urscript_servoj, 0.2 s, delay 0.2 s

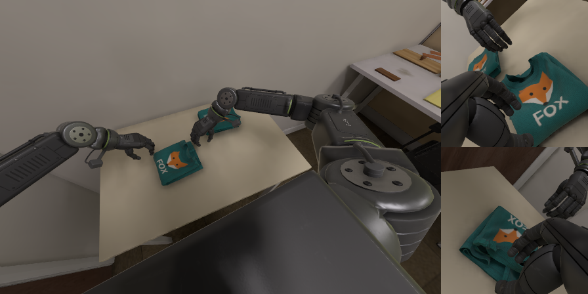R joints 58 52 -72 102 104 -57 -55, 456 -123 102, -1 10 -99, -2 99 10, 32, tips 13 17 105, 18 61 105, 4 62 105, -11 62 102, -23 63 92. L joints 72 46 -86 99 101 -54 -43, 487 100 117, 0 0 -100, -7 100 0, 32, tips 12 -17 104, 17 -62 105, 3 -62 105, -10 -62 102, -24 -64 92. Torso joints 694. Base. Camera 117 -31 600, 48 -24 -84, -44 -90 0
servoj([1.0126, 0.9036, -1.2627, 1.7791, 1.8084, -0.9991, -0.9591]) # right
rq_move(154) # right
set_thumb([0.013, 0.017, 0.105]) # right
set_index([0.018, 0.061, 0.105]) # right
set_middle([0.004, 0.062, 0.105]) # right
set_ring([-0.011, 0.062, 0.102]) # right
set_little([-0.023, 0.063, 0.092]) # right
servoj([1.2620, 0.8031, -1.4963, 1.7199, 1.7581, -0.9358, -0.7438]) # left
rq_move(154) # left
set_thumb([0.012, -0.017, 0.104]) # left
set_index([0.017, -0.062, 0.105]) # left
set_middle([0.003, -0.062, 0.105]) # left
set_ring([-0.010, -0.062, 0.102]) # left
set_little([-0.024, -0.064, 0.092]) # left
set_torso([0.694])
set_base([0.000, 0.000, 0.0000])

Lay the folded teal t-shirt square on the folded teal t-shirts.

servoj([1.0573, 0.8602, -1.2986, 1.7776, 1.6526, -0.9399, -0.6790]) # right
rq_move(148) # right
set_thumb([0.013, 0.016, 0.105]) # right
set_index([0.018, 0.062, 0.105]) # right
set_middle([0.004, 0.063, 0.105]) # right
set_ring([-0.011, 0.063, 0.102]) # right
set_little([-0.023, 0.064, 0.092]) # right
servoj([1.2538, 0.8635, -1.5331, 1.8834, 1.5509, -0.7980, -0.4023]) # left
rq_move(147) # left
set_thumb([0.012, -0.016, 0.104]) # left
set_index([0.017, -0.063, 0.105]) # left
set_middle([0.004, -0.063, 0.105]) # left
set_ring([-0.010, -0.064, 0.102]) # left
set_little([-0.024, -0.065, 0.092]) # left
set_base([0.000, 0.000, 0.0003])
